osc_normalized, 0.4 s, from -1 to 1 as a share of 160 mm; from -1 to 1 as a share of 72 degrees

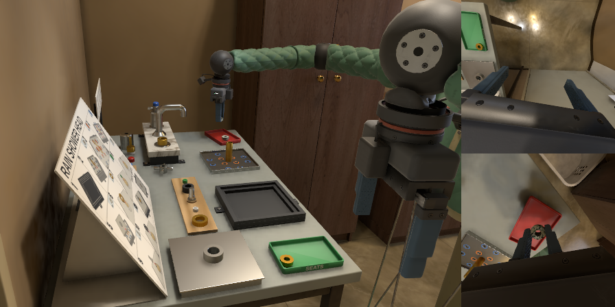R 682 -550 80, 0 0 -100, -34 -94 0, 26. L 560 468 253, 0 0 -100, 0 100 0, 110. Base. Camera 785 811 493, -10 -92 -38, -99 9 5

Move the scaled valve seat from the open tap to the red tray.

[-0.001, -0.002, -0.207, 0.000, 0.000, 0.000, 0.98, 0.000, 0.000, 0.000, 0.000, 0.000, 0.000, -1.00, 0.000, 0.000, -0.001]
